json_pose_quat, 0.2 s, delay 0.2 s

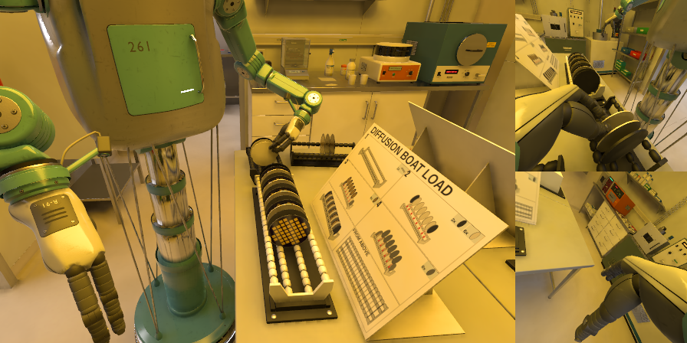R 487 -274 212, 0 0 -100, 100 0 0, 96, tips 15 -12 123, 21 106 124, 4 106 125. L 121 364 100, -48 -53 -70, -78 62 7, 0, tips 15 -39 125, 21 -54 125, 4 -53 125. Base. Camera 787 -267 517, -66 56 -50, 64 77 1
{"right": {"position": [0.487, -0.274, 0.212], "rotation": [0.000, -0.707, -0.707, 0.000], "gripper": 0.096, "thumb": [0.015, -0.012, 0.123], "index": [0.021, 0.106, 0.124], "middle": [0.004, 0.106, 0.125]}, "left": {"position": [0.121, 0.364, 0.100], "rotation": [0.361, 0.415, -0.823, 0.139], "gripper": 0.000, "thumb": [0.015, -0.039, 0.125], "index": [0.021, -0.054, 0.125], "middle": [0.004, -0.053, 0.125]}, "base": [0.000, 0.000, 0.000]}

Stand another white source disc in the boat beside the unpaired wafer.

{"left": {"position": [0.119, 0.364, 0.119], "rotation": [0.318, 0.449, -0.807, 0.214], "thumb": [0.016, -0.052, 0.121], "index": [0.020, -0.048, 0.122], "middle": [0.004, -0.051, 0.124]}}
